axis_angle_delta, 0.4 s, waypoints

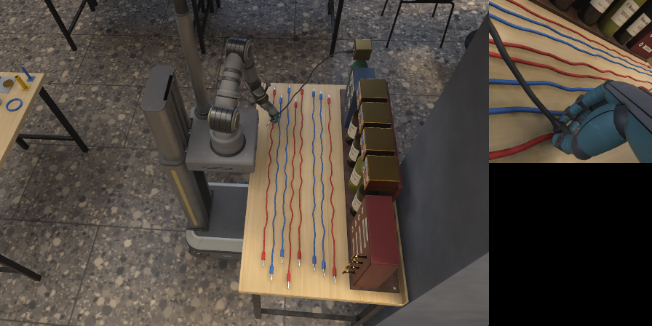R 238 276 20, 8 8 -99, 69 -73 0, 9, tips 13 28 104, 19 49 105, 3 50 105. Base. Camera 271 -875 1476, -9 52 -85, 100 8 -5

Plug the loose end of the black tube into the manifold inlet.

gripper: 0.0; thumb: 0.2 1.9 -0.7; index: -0.1 -1.3 -0.5; middle: 0.0 -0.7 -0.3
base: 0.0 0.0 0.0
